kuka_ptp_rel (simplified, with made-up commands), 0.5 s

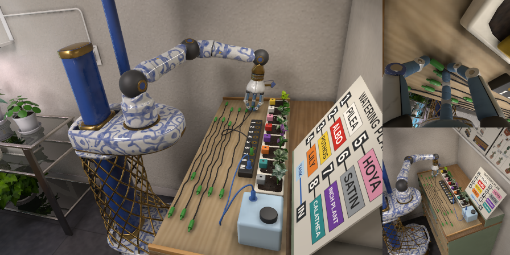R joints -70 80 -72 71 72 85 91, 489 341 32, -14 -4 -99, 3 -100 3, 28, tips 0 -44 146, 9 5 147, -9 5 147. Torso joints 583. Base. Camera 622 -910 661, -31 81 -50, 95 29 -11

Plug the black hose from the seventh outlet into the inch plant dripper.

PTP_REL {A1 1.45, A2 -4.77, A3 3.21, A4 10.91, A5 9.44, A6 -2.91, A7 -11.48}
GRIP(26.2)
SET_thumb({thumb_x 0.0, thumb_y -0.4, thumb_z 1.2})
SET_torso({t1 -1.0})
